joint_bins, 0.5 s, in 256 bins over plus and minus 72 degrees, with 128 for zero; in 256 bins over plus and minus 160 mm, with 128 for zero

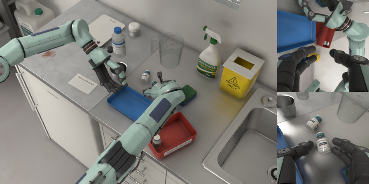R joints 0 73 5 34 1 54 9, 931 -64 29, 46 54 -71, 80 -60 5, 51, tips 0 -37 177, 15 36 178, -15 37 178. L joints 4 59 17 47 -5 92 70, 753 6 170, -7 -83 -56, 16 -56 81, 37, tips 0 30 176, 15 -29 178, -15 -29 178. Torso joints 504. Camera 150 -604 1202, 47 40 -78, 63 -78 -2

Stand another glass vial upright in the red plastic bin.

128 128 128 128 128 128 128 57 128 135 128 128 122 128 128 122 128 128 128 128 128 128 128 128 63 128 128 128 128 128 128 128 128 128 128
